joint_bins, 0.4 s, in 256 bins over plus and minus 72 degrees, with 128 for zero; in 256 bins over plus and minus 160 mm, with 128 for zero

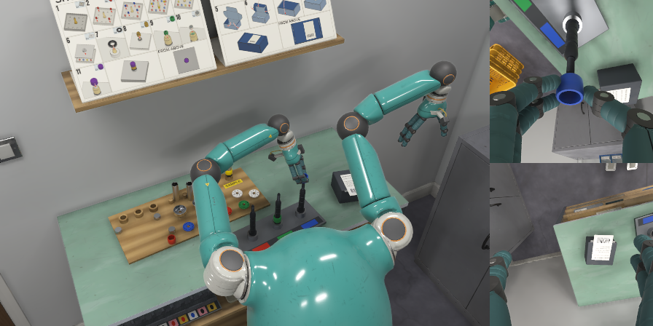R joints 134 23 78 88 61 115 -5, 341 -490 405, 0 0 -100, 0 100 0, 126, tips 0 -75 146, 12 74 147, -12 74 147. L joints 114 27 -70 73 -66 79 47, 459 -137 214, -16 -37 -91, 92 -40 0, 21, tips 0 20 145, 12 -19 146, -12 -19 146. Torso joints 450. Base. Camera -671 374 1376, 72 -19 -67, -26 -96 -1

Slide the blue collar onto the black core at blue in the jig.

128 128 128 128 128 128 128 255 128 128 128 128 128 128 128 128 128 126 125 124 126 125 128 128 14 128 128 128 128 128 128 128 128 128 128 128 128 128
